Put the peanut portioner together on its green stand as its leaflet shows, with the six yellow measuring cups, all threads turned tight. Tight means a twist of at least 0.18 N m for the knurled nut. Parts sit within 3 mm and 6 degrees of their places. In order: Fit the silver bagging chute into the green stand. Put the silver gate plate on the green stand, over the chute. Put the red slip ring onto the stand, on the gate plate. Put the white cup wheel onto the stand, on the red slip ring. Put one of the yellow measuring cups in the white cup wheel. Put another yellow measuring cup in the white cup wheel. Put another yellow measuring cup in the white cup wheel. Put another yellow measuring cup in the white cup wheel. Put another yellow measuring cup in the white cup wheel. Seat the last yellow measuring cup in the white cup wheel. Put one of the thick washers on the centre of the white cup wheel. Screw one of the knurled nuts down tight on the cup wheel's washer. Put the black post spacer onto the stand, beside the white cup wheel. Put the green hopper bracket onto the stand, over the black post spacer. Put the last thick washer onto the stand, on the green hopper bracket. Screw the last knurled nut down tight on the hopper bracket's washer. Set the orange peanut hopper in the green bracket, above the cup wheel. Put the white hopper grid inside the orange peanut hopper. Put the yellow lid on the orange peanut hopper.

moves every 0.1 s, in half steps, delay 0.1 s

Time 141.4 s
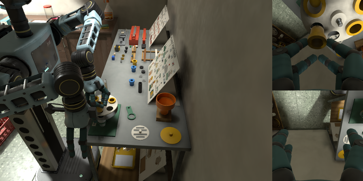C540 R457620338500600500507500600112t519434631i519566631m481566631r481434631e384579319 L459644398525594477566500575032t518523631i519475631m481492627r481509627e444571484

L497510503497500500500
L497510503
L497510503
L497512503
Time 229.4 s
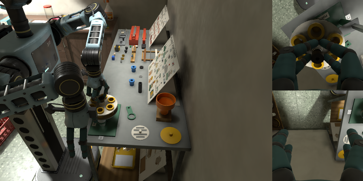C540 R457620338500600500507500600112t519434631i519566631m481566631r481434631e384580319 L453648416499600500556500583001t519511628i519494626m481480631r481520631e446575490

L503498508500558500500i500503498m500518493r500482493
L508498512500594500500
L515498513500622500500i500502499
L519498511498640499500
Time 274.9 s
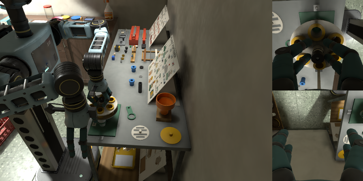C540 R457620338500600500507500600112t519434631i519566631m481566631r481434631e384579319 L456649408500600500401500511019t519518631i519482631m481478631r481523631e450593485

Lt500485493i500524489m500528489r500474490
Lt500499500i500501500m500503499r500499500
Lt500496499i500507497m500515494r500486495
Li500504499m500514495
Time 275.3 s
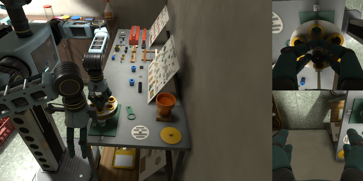C540 R457620338500600500507500600112t519434631i519566631m481566631r481434631e384579319 L456649408500600500401500511000t519508628i519495627m481480631r481520631e450593485

Lt500495498i500508496m500517494r500483494
Lt500497499i500505498m500516495r500485495
L496498502500504500500t500503502i500495502m500505499r500495499
L495498503500520500500t500505502i500493503m500504499r500497500
L492500503500534500500t500503501i500495502m500505499r500496499
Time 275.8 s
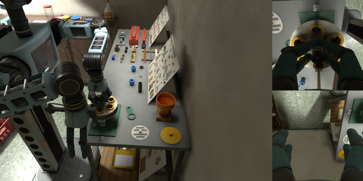C540 R457620338500600500507500600112t519434631i519566631m481566631r481434631e384579319 L456649408500600500401500511000t519509629i519495627m481480631r481520630e450593485

L490500505500546500500t500492496i500511494m500520492r500481493
L488500505500552500500t500482490i500525484m500533483r500468484
L489500506500554500500t500482489i500526482m500536479r500465480
L489498506500554500500t500489494i500518489m500531484r500470485
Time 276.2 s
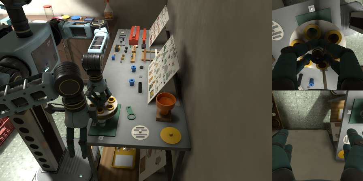C540 R457620338500600500507500600112t519434631i519566631m481566631r481434631e384579319 L455649408500600500405500532000t519507628i519496626m481481631r481519630e450593485

L489498506500554500500t500496498i500508496m500522491r500480492
L489498506500554500500t500502501i500499500m500512496r500489496
L491498508499554502500t500508503i500490503m500503499r500498500
L491498508499550502500
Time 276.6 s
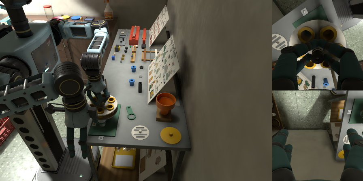C540 R457620338500600500507500600112t519434631i519566631m481566631r481434631e384579319 L454649409500600500416500555000t519507627i519496626m481481631r481519630e450593486

L495500506500534500500t500504501i500495502m500506498r500496499
L498500506t500491496i500513494m500521492r500481492
L499500504500508500500t500481490i500526484m500533483r500468483
Lt500481490i500527483m500536480r500465481
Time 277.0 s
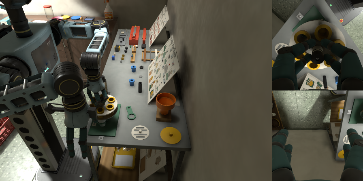C540 R457620338500600500507500600112t519434631i519566631m481566631r481434631e384579319 L453649410500600500432500573009t519514630i519489629m481480631r481520631e450594487

Lt500489494i500516490m500530484r500470485
Lt500496499i500507497m500521491r500479492
Lt500502501i500498501m500513496r500488496
Lt500504501i500496501m500511496r500490496
Lt500511503i500487504m500504499r500496499
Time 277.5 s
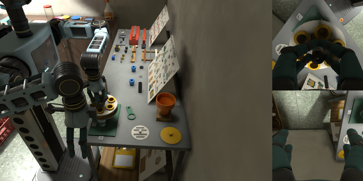C540 R457620338500600500507500600112t519434631i519566631m481566631r481434631e384579319 L453649410499600500433500575000t519509628i519495626m481481631r481520631e450594487

Lt500517503i500480504m500496500r500503500
Lt500515503i500480504m500494501r500505501
Lt500509501i500487502m500494500r500505500
Lt500503500i500494501
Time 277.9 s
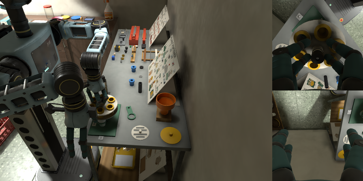C540 R457620338500600500507500600112t519434631i519566631m481566631r481434631e384579319 L453649410499600500433500575033t519526631i519477630m481477631r481524631e450594487

L499498502500486500500m500498500r500501500
L501498498500464500500t500499500
L507498495500434500500i500501500
L511500494500406500500m500501500
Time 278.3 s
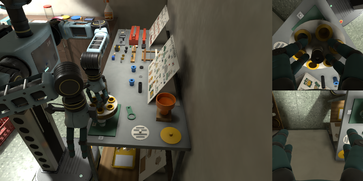C540 R457620338500600500507500600112t519434631i519566631m481566631r481434631e384579319 L453649410499600500426500567037t519527631i519473631m481474631r481526631e450594487

L514500493500398500500t500499500
L513498498500404500500
L510498501498428499500
L504498501
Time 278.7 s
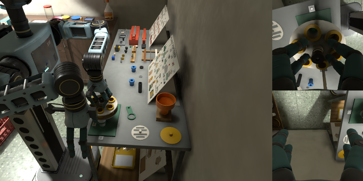C540 R457620338500600500507500600112t519434631i519566631m481566631r481434631e384579319 L455649408499600500404499527036t519526631i519474631m481474631r481525631e450593485

L502498501498480499500
hold
hold
L497500503
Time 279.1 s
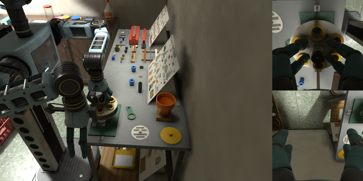C540 R457620338500600500507500600112t519434631i519566631m481566631r481434631e384579319 L456649408500600499400500509036t519526631i519474631m481475631r481525631e450593485

Lt500499500i500501500m500501500r500499500
Lt500489500i500512500m500511500r500489500
Lt500493498i500510497m500510497r500490497
Lt500495500i500504500m500504500r500496500
Lt500496500i500504500m500499500r500501500
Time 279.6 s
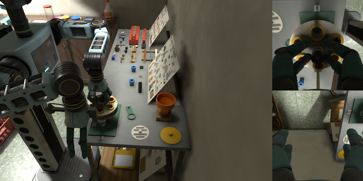C540 R457620338500600500507500600112t519434631i519566631m481566631r481434631e384579319 L456649408500600499400500509019t519518630i519483630m481479631r481521631e450593485

Li500502501
Li500503501
Lt500494497i500510496m500514496r500487496
Lt500486493i500522489m500526489r500474489
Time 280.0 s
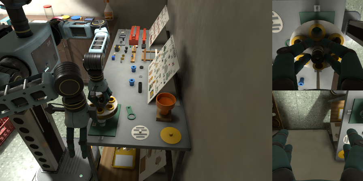C540 R457620338500600500507500600112t519434631i519566631m481566631r481434631e384579319 L456649408500600499400500509013t519514631i519485631m481478631r481522631e450593485

Lt500482490i500527484m500533483r500467483
Lt500489494i500517490m500530485r500470485
Lt500497499i500506497m500521491r500479492
Lt500504502i500496502m500511497r500489497
Lt500508503i500489504m500504499r500496499
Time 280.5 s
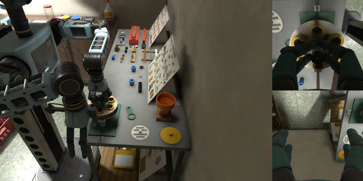C540 R457620338500600500507500600112t519434631i519566631m481566631r481434631e384579319 L456649408500600499400500508000t519507627i519496626m481481631r481520631e450593485

Lm500504499r500496499
Lt500501501i500497501m500509497r500490497
Lt500491496i500512494m500520492r500480492
Lt500483491i500524486m500531484r500469484
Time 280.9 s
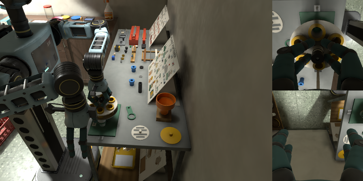C540 R457620338500600500507500600112t519434631i519566631m481566631r481434631e384579319 L456649408500600499400500509009t519513629i519488629m481480631r481520631e450593485

Lt500485492i500523487m500533483r500467483
Lt500493497i500511494m500528487r500473487
Lt500500501i500502499m500518493r500482493
Lt500506503i500493503m500508498r500492498
Lt500509503i500488504m500504499r500496499
Lt500507502m500504499r500496499
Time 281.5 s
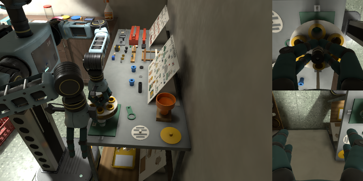C540 R457620338500600500507500600112t519434631i519566631m481566631r481434631e384579319 L456649408500600499400500508000t519509628i519494626m481480631r481520631e450593485

Lt500497498i500504498m500516494r500485494
Lt500486494i500520491m500527488r500473488
Lt500480490i500528483m500536480r500464481
Li500521486r500464480
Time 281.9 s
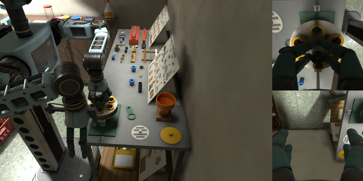C540 R457620338500600500507500600112t519434631i519566631m481566631r481434631e384579319 L456649408500600499400500509000t519507627i519496625m481481631r481520630e450593485

Lt500494497i500510494m500527487r500473487
Lt500501500i500501500m500518493r500482493
Lt500507503i500492504m500509498r500492498
Lt500509504i500487505m500504499r500497499
Lt500507503i500489504r500496499
Lt500495498i500505497m500517494r500483494
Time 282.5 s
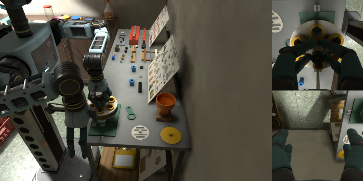C540 R457620338500600500507500600112t519434631i519566631m481566631r481434631e384579319 L456649408500600499400500508006t519513629i519490628m481480631r481520631e450593485

Lt500484492i500522488m500529486r500471486
Lt500480489i500528482m500536479r500464480
Lt500487493i500519488m500535481r500465481
Lt500495498i500509496m500526488r500474488
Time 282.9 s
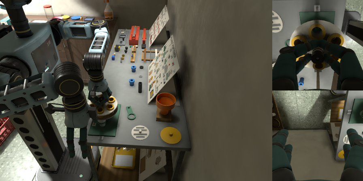C540 R457620338500600500507500600112t519434631i519566631m481566631r481434631e384579319 L456649408500600499400500508000t519507626i519496625m481481631r481519631e450593485

Lt500501501i500499501m500517494r500483494
Lt500508503i500490504m500507498r500493498
Lt500509503i500488504m500504499r500496499
Lt500503501i500496502m500510497r500490497
Lt500491496i500512494m500523490r500477490
Lt500481491i500526485m500534482r500466482
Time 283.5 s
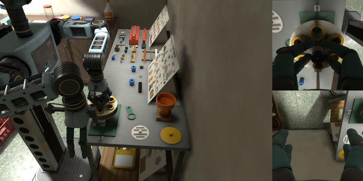C540 R457620338500600500507500600112t519434631i519566631m481566631r481434631e384579319 L456649408500600499400500509011t519514629i519487628m481480631r481520631e450593485

Lt500483491i500525485m500536480r500464480
Lt500491496i500514492m500532484r500469484
Lt500497499i500505497m500523490r500477490
Lt500504502i500496502m500514495r500487496
Lt500510504i500486505m500504499r500497499
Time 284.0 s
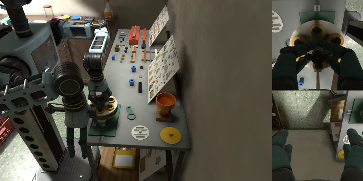C540 R457620338500600500507500600112t519434631i519566631m481566631r481434631e384579319 L456649408500600499400500508000t519508627i519496625m481481631r481519631e450593485

Lm500504499
Lt500501500i500497501m500510497r500489497
L496498502500510500500t500490496i500512495m500520492r500479492
L493498502500526500500t500482491i500526486m500532484r500468484
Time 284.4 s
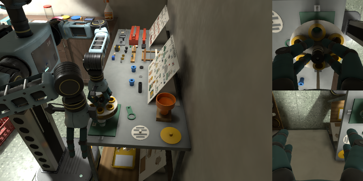C540 R457620338500600500507500600112t519434631i519566631m481566631r481434631e384579319 L456649408500600499400500509014t519516630i519485629m481480631r481521631e450593485

L492498503500540500500t500483491i500526484m500536480r500464480
L490498505500550500500i500518488
L489500506501554498500t500495497i500509495m500527487r500473487
L491498508500554500500t500501501i500501500m500518493r500482493
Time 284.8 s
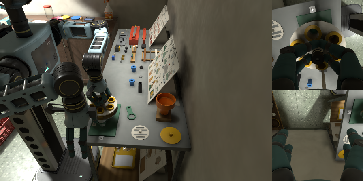C540 R457620338500600500507500600112t519434631i519566631m481566631r481434631e384579319 L455649408499600499404500529000t519507626i519496624m481481631r481519631e450593485

L492498509500548500500t500507503i500491504m500508497r500492497
L493498508500538500500t500510504i500487505m500503499r500497499
L493500505500528500500t500507503r500496499
L495500503500522500500t500494497i500508496m500519493r500481493
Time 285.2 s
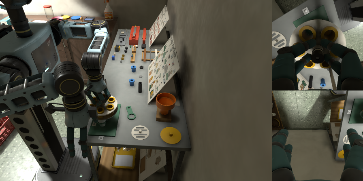C540 R457620338500600500506500600112t519434631i519566631m481566631r481434631e384579319 L454649409500600500413500549007t519513629i519490628m481480631r481520631e450594486

L495500503500520500500t500482491i500525486m500532484r500468484
L495498503500518500500t500480489i500529483m500536480r500464480
L495498503500524500500t500488493i500518488
L493498505500536500500t500494498i500509495m500528487r500473487
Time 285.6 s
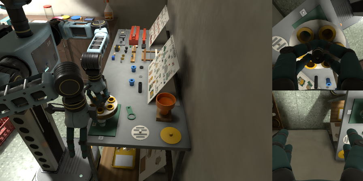C540 R457620338500600500507500600112t519434631i519566631m481566631r481434631e384579319 L454649409500600500420500560000t519507626i519497624m481481631r481519631e450594486

L499498502500496500500t500501501i500499500m500519493r500482493
Lt500507503i500491504m500509497r500491497
Lt500509504i500486505m500504499r500497499
Lt500507503i500489504m500504499r500496499
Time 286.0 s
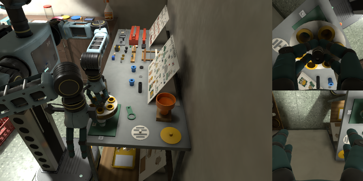C540 R457620338500600500507500600112t519434631i519566631m481566631r481434631e384579319 L453649409499600500421500561003t519511628i519492626m481480631r481520631e450594486

L499500504t500503501i500494502
Lt500494498i500507498m500514496r500486496
Lt500484493i500522490m500527488r500473488
Lt500479489i500531482m500537479r500463480
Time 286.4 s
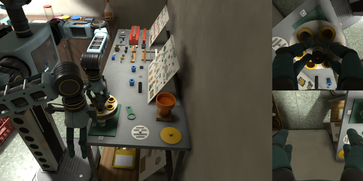C540 R457620338500600500507500600112t519434631i519566631m481566631r481434631e384579319 L453649409499600500420500560008t519512629i519488628m481480631r481520631e450594486

Lt500485492i500523486r500464480
Lt500491495i500514491m500532483r500468483
Lt500498499i500505497m500523490r500477490
Lt500504501i500496501m500514495r500487495
Lt500510504i500487505m500504499r500497499
Lm500504499
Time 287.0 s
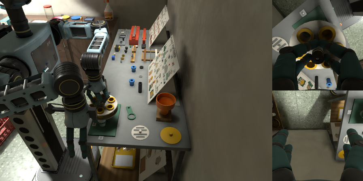C540 R457620338500600500507500600112t519434631i519566631m481566631r481434631e384579319 L453649409499600500420500560000t519509627i519494626m481480631r481520631e450594486

Lt500501500i500498501m500512496r500488496
Lt500487494i500517491m500526488r500474489
Lt500479489i500530482m500537479r500463480
Li500524485r500464480
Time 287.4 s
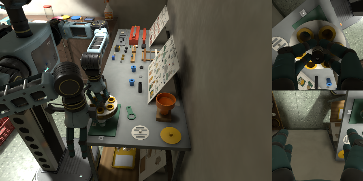C540 R457620338500600500507500600112t519434631i519566631m481566631r481434631e384579319 L453649409499600500420500560000t519507626i519495625m481481631r481519631e450594486

Lt500491496i500514492m500532484r500469484
Lt500498499i500505498m500523490r500477490
Lt500504502i500496502m500514495r500487495
Lt500510504i500487505m500504499r500497499
hold
Lt500501500i500498500m500512496r500488496
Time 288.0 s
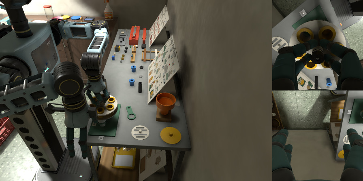C540 R457620338500600500507500600112t519434631i519566631m481566631r481434631e384579319 L453649409499600500420500560008t519514629i519490628m481480631r481520631e450594486

Lt500487494i500517491m500526488r500474489
Lt500479489i500529482m500537479r500464480
Li500524486m500536480
Lt500492496i500512493m500531484r500469484
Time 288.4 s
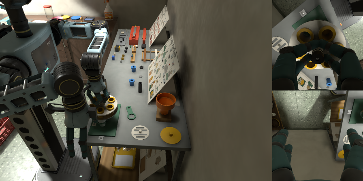C540 R457620338500600500507500600112t519434631i519566631m481566631r481434631e384579319 L453649409499600500420500560000t519507626i519497624m481481630r481519630e450594486

Lt500498500i500503499m500522491r500478491
Lt500504502i500494503m500513496r500488496
Lt500510504i500486505m500504499r500497499
Lm500504499
Lt500498499i500503499m500516494r500484494
Lt500484492i500521489m500530486r500471486
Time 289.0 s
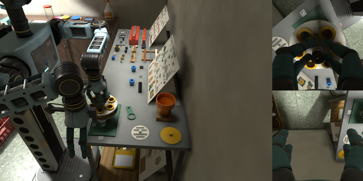C540 R457620338500600500507500600112t519434631i519566631m481566631r481434631e384579319 L453649409499600500420500560015t519516630i519485628m481480631r481521631e450594486

Lt500479489i500529483m500537480r500464480
Lt500486493i500521487m500536480
Lt500492497i500513493m500531484r500469485
Lt500498500i500504499m500522491r500478491
Lt500504502i500495503m500513496r500487496
Lt500510504i500487505m500504499r500497499
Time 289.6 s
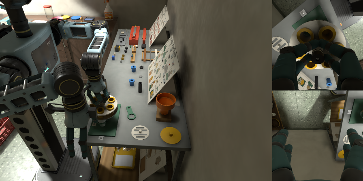C540 R457620338500600500507500600112t519434631i519566631m481566631r481434631e384579319 L453649409499600500420500560000t519508627i519496625m481481631r481520630e450594486

Lm500504499r500496499
Lt500499500i500500499m500513496r500487496
Lt500486493i500519490m500527487r500473488
Lt500479488i500529482m500537479r500464480
